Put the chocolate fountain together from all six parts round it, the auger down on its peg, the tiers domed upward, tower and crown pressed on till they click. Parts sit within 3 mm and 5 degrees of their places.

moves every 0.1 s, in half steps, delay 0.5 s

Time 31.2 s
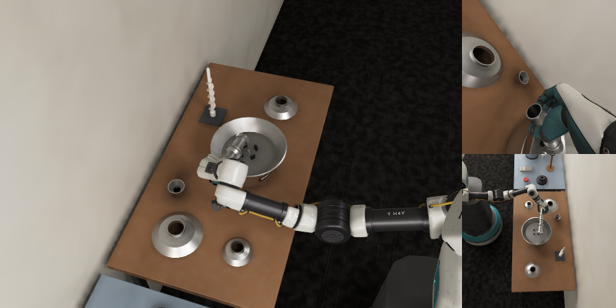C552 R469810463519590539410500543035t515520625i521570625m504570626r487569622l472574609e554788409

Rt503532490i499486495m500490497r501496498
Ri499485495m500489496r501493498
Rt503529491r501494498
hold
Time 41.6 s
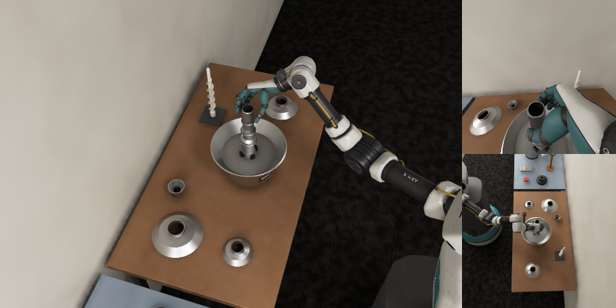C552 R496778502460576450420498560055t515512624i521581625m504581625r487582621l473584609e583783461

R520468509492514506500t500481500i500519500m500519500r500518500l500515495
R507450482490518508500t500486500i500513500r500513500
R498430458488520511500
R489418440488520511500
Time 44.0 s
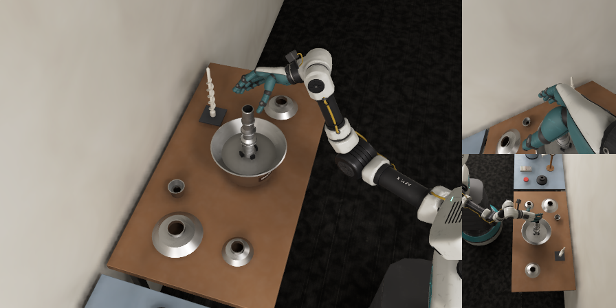C552 R497750490437561452440501580093t515493624i521601626m504601625r487601622l472600604e576787461

R479510481500500502500t500498499i500502499m500502500r500503500l500502499
R458520462t500495499i500505499m500505500r500506500l500504498
R443534447500500502500
R437546443
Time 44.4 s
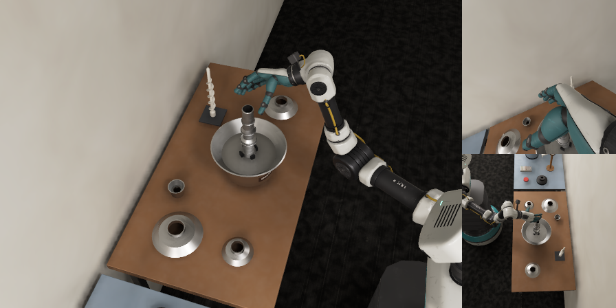C552 R498749490437561452440500580093t515493624i521601626m504601625r487601622l472600604e576788461

R439556443498500502500
R443562445
R448568448
R450572448500500502500
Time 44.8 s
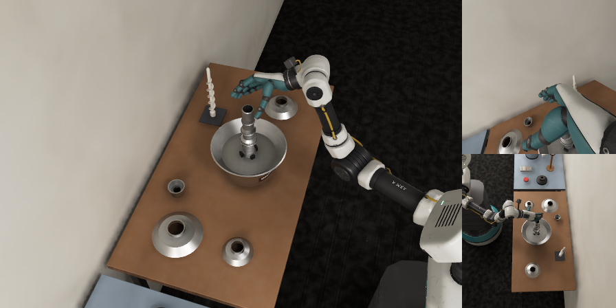C552 R492753485436560452440500580096t515490623i521604625m504604625r487606622l472603603e571792456

R452576450498500502500
R456578452498502502500
R458582454498502502500
R460582456498502502500
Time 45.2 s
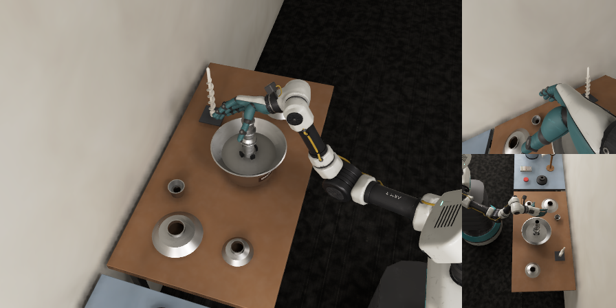C552 R479766473435559451440500580096t515488623i521605624m504606625r487607622l472604602e566802444

R464582460500502502500
R466586460500504502500
R466586460498504504500
R468586461
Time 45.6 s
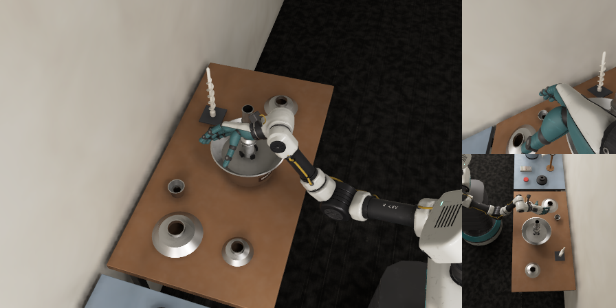C552 R468783463434557451440500580096t515488623i521606624m504606625r487607622l472604602e565813433

R470590463498504502500
R472586465498504502500
R475574469498504502500
R481554477
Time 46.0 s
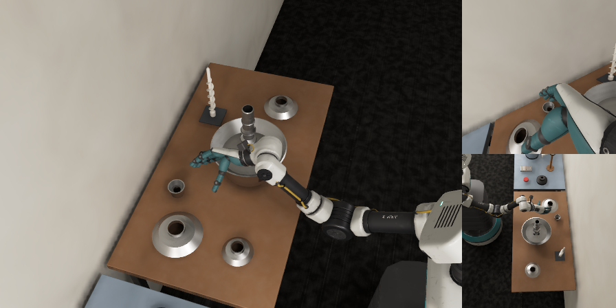C552 R460802455433556452442500581096t515488623i521606624m504606625r487607622l472604602e566821423

R487538481500502502500
R489522486500502502500
R494506492
hold
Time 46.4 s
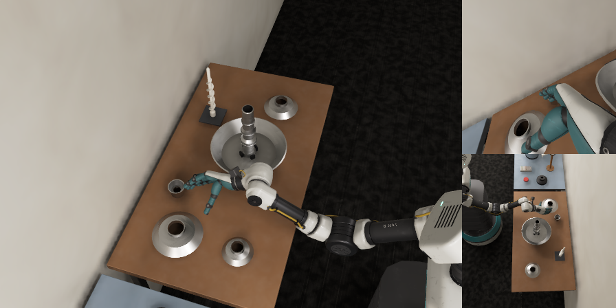C552 R453822448431554453444500583096t515488623i521606624m504606625r487607622l472604602e567826415

hold
hold
R502496498
hold
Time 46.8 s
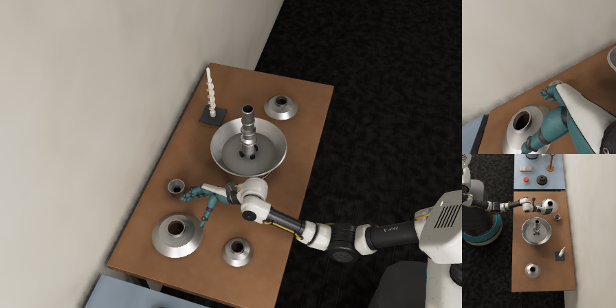C552 R449830444429553453445500583096t515488623i521606624m504606625r487607622l472604602e567827412

hold
hold
hold
R500496500
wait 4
Rl500499501
Ri498500500m500488501r500493501
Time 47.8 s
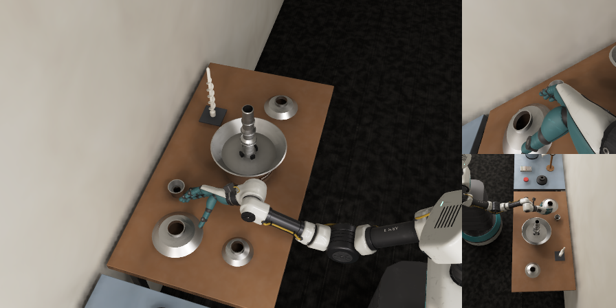C552 R449830445429553453445500583096t515488623i521606624m504606625r487607622l472604602e567827412

Ri496500500m500457488r500467498l500485506
Ri495500500m501441464r502438474l505452501
Ri496500500m502455454r503443453l507437475
Rm502479464r503466451l506452453
Rr502492471l503480460
Rm500498493r500499490l501499480
Rm500499495l500502494
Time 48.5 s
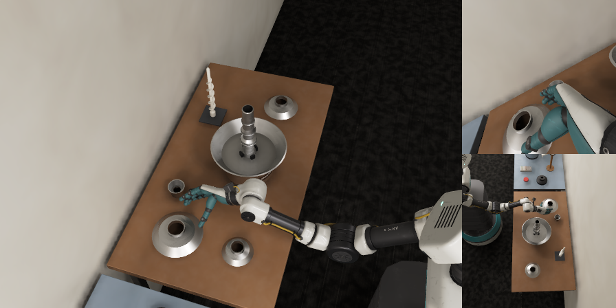C552 R449830445429553453445500584082t515488623i517606624m504565614r487573619l473586609e567827412

Rr500500498l501500498
Rr500500498l500500498
Rr500500498l500500498
Rr500500498
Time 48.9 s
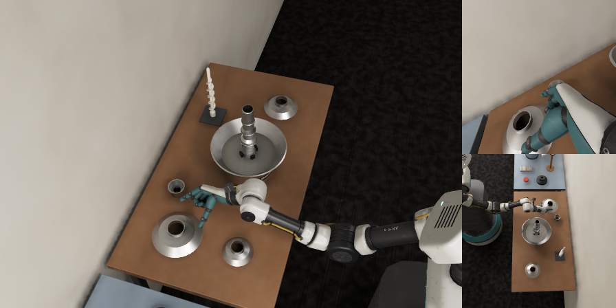C552 R449830445429553453445500584072t515488623i515606624m506544578r490540571l479538564e567827412

Rr500500498
hold
R500498496t500505502i500490502r500501499
R489506486t500511502
R477516477t500512501i500491501
R469520471t500511500i500495500
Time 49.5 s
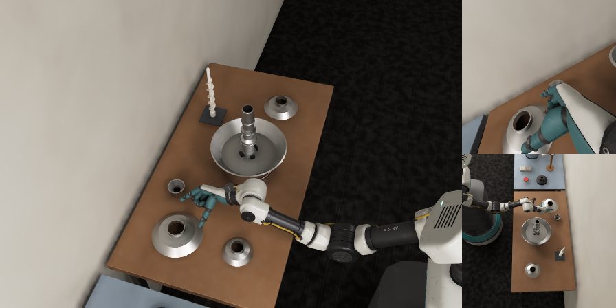C552 R449830445429553453445500583072t515488623i515606624m506543574r490539567l479539560e567827412

R469522471i499496500
R469520473t500496500i500497501r500500499
R473520477t500500499i500491501m500500498r500500497l500500498
R479514481t500500499i500496500m500501500r500500499l501500500
R485510487t500500499i500499499m500500501r500500501
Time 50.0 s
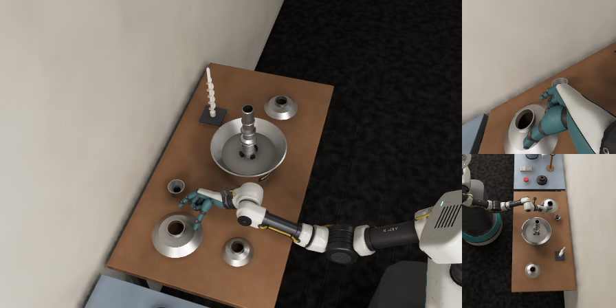C552 R445833441429553453445500583054t515499626i515594625m506543574r490540566l479539560e565824410

Rt500499499i500500499l500500501
R500498496t500502500i500497500r500500501
Rt500503500i500495500
Rt500504500i500495500
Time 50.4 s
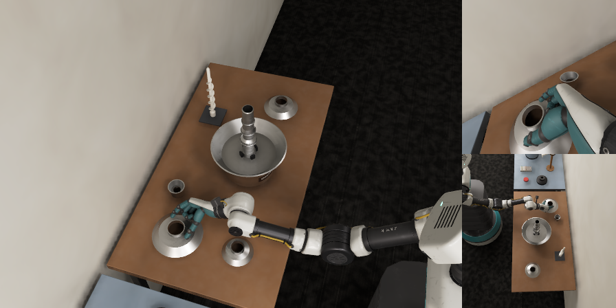C552 R438838436429553453445500583049t515502626i515587626m506543573r490540564l479539559e561820408

Rt500503500i500496500
Rt500503500i500495500
Rt500503500i500501500
Rt500503500
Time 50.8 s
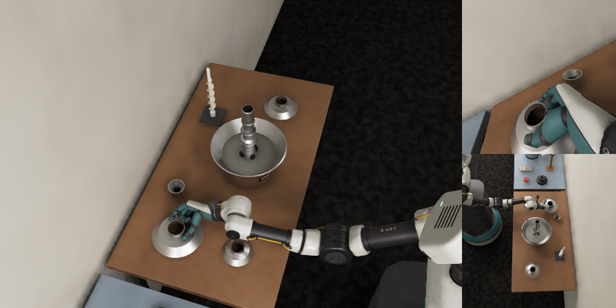C552 R437839436429553453445500583047t515502625i515585626m506543575r490540566l479539560e560819407

Rt500503500
Rt500503500
Rt500503500
Rt500503500
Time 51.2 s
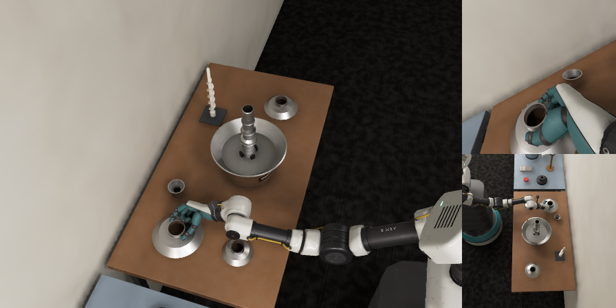C552 R437839436429553453445500584042t515507625i515583626m506543575r490540566l478539560e560819407

Rt500499500
Rt500503500i500495500m500500499r500500499
Rt501509499i501489499m500500497r500500497l501501498
Rt501516498i501483498l501500497
Rt501517498i501483498m500500497r500500497l501500497
Rt501518498i502482498m500500497r500500497l501500497
Rt501518498m500500497r500500497
Ri502482497m500500497r500500497l500500498
Rm500500497r500500497l500500498
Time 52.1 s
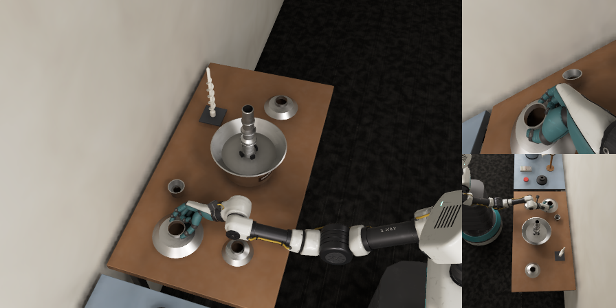C552 R437839436429553453445500583036t515511624i515580625m506543572r490540564l479540558e560819407

hold
R502492498t501519498m500500497r500501497l500501498
R504470500500504500500
R506444504500508500500m500500497l500501498
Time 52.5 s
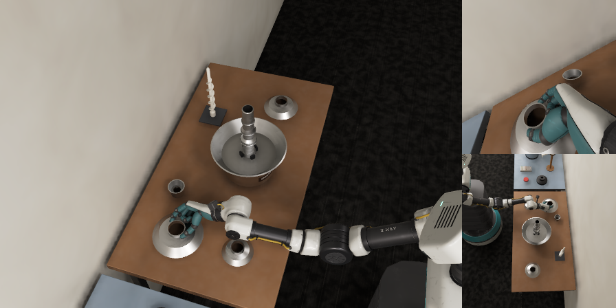C552 R437839436429553453445500584035t515512624i516580625m506543569r490540561l479539555e560819407

R514418509500512500500
R523400517500516500500m500501498r499501499l500501499
R527392525500516500500
R529394529500514500500
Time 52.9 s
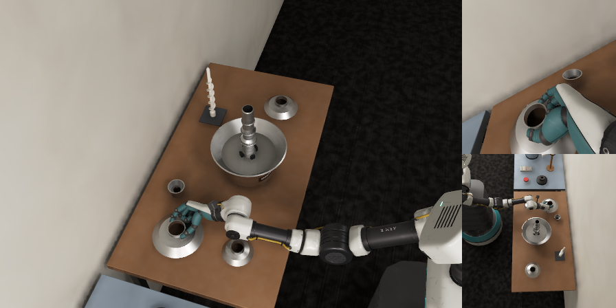C552 R437838436429553454446500584035t515511624i515579625m506543565r491541557l479540553e560819407

R534396532500514500500t502519498r500502499
R538398534500514500500
R540402536500512500500
R540402540500512500500
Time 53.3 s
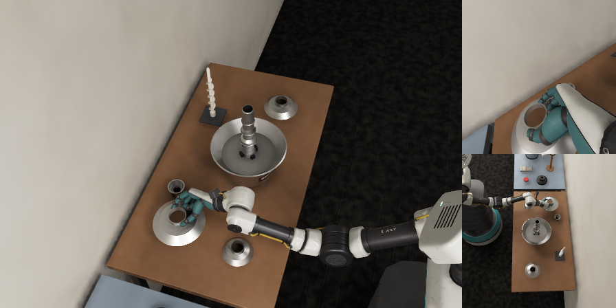C552 R441818440424553462455500589035t514511624i515579625m506544563r490541556l478541551e559818406

R544406544500512500500
R546408546500512500500
R550412550502512500500
R552416552502512500500
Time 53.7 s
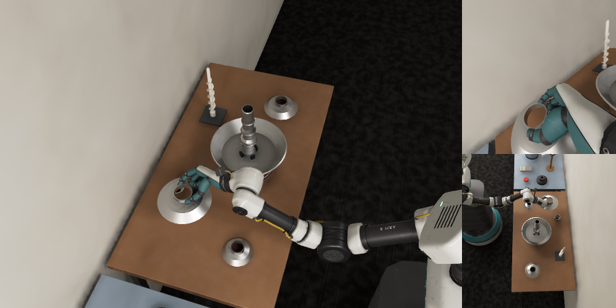C552 R448797448421553470464501593036t514511625i515579625m506544563r490543556l478541551e557814409

R555420556500514500500
R559424557500514500500
R561432561500514500500
R563440563500512500500
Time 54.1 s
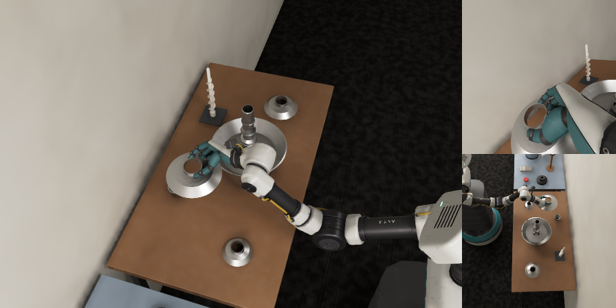C552 R458778459418553477473500596036t515511625i515579625m506544563r490543556l478541551e555808416

R567448567500514500500t503519498m500501500
R571456571500514500500
R573468573502514500500
R573482573502514500500
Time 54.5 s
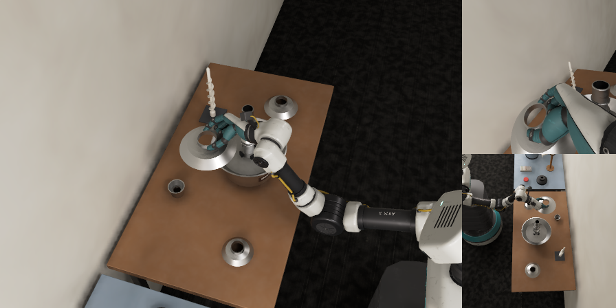C552 R470763473417553486483500599036t515511625i515579625m506544563r490543556l478541551e555801426

R571498569500516500500
R563514559500516500500
R540530536500514500500
R519542515500510500500
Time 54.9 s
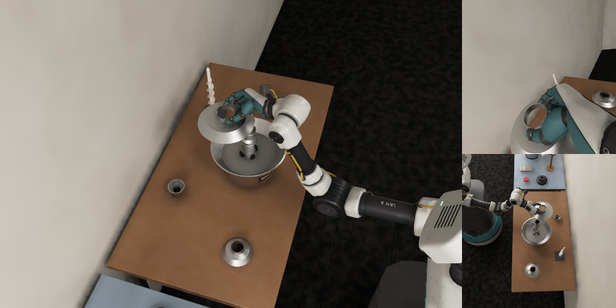C552 R485754489415553494493500600036t516511625i515579625m506545563r490543556l478541551e560798438

R506550502
R502552498
R502540498
R504526498
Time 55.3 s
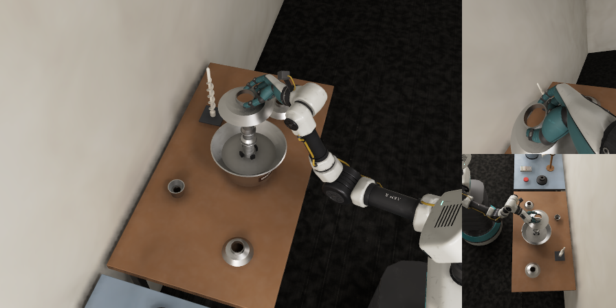C552 R498758502415553504505501600036t516511625i515579625m506545563r490543556l478541551e569802448

R502510496
hold
hold
hold
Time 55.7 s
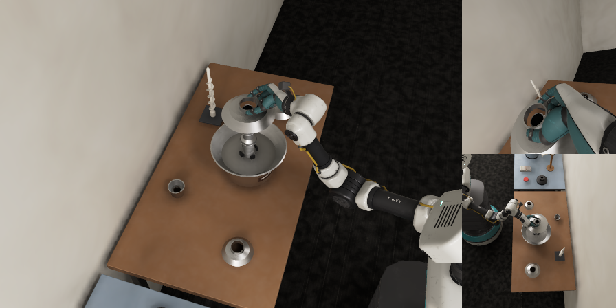C552 R499769503416553505507500600036t516511625i515579625m506545563r490543556l478541551e575811449

hold
R502512496
R502528494
R502542494
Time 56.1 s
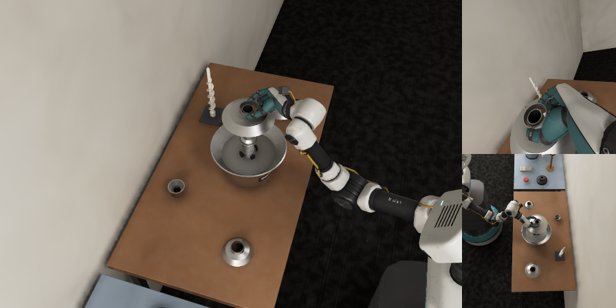C552 R499771502415553505506500600036t516511625i515579625m506545563r490543556l478541551e576812449

R502548496502500502500
R502558498
R502560498
R502552498
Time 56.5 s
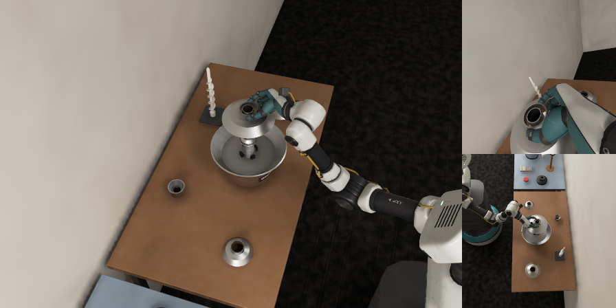C552 R499774502416553505506501600036t516511625i515579625m506545563r490543556l478541551e577814448

R500540496
R502534496
R502538498
R502542498
